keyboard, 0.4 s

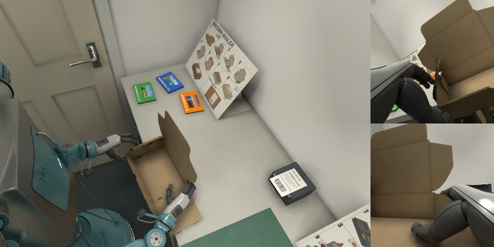R -4 907 388, -1 50 87, 84 -47 28, 53, tips 32 20 123, 21 90 125, 4 85 126. L -208 848 510, 53 83 15, -61 50 -61, 67, tips 15 -5 125, 21 -88 125, 4 -88 125. Base. Camera 1781, 2 79 61, 100 -2 0

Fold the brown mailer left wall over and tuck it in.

R> z10 L> d4 w1 i2 q1 x3 thumb 1 -4 0 middle 0 4 0
